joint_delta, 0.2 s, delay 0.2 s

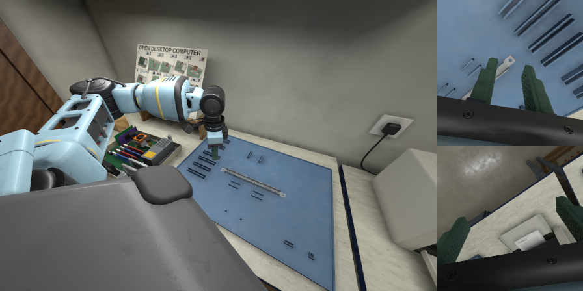R joints 27 116 39 114 -49 108 -140, 331 -374 400, 0 0 -100, 0 100 0, 110. L joints 124 74 -96 119 91 -89 8, 429 371 122, 0 0 -100, 59 81 0, 32. Torso joints 379. Base. Head 49 41. Camera 180 63 509, 49 56 -66, 75 -66 0

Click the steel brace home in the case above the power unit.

R499498499501499499500500 L491372500450504516413500 T501 B500500500 E499500
